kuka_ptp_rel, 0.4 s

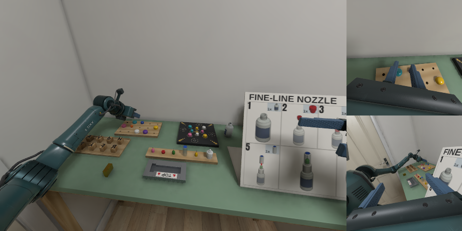R joints 31 37 17 111 -57 90 -26, 388 -229 1062, 12 99 -7, 99 -12 -11, 110. L joints 56 39 -29 72 -127 62 -3, 702 351 884, 76 -17 -62, -22 -98 0, 31. Torso joints 256. Base. Camera 119 18 1213, 87 18 -46, 20 -98 0

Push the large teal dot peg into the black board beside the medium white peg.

L: PTP_REL {A1 -1.52, A2 0.57, A3 0.22, A4 -0.20, A5 -0.57, A6 -1.73, A7 0.54}
